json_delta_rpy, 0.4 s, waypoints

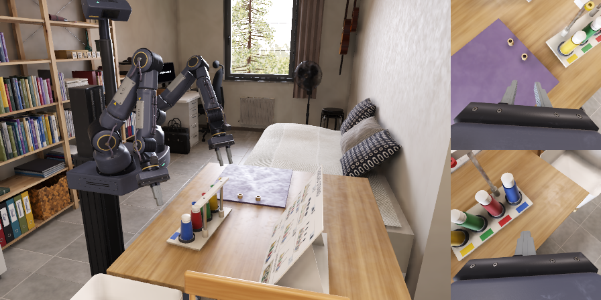R 341 -299 917, 40 -35 -85, -65 -76 1, 0. L 493 61 961, 33 -29 -90, -72 -69 -4, 36. Base. Camera 865 -1249 1465, -26 91 -31, 96 28 0

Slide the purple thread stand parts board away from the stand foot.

{"right": {"position": {"x": 42.8, "y": 96.1, "z": -14.1}, "rotation": {"roll": 0.2, "pitch": -0.1, "yaw": 17.0}}, "left": {"position": {"x": -19.7, "y": 140.6, "z": -32.3}, "rotation": {"roll": -2.0, "pitch": -1.3, "yaw": 18.2}}, "base": {"forward": 0.0, "left": 0.1, "turn_left": 0.0}}
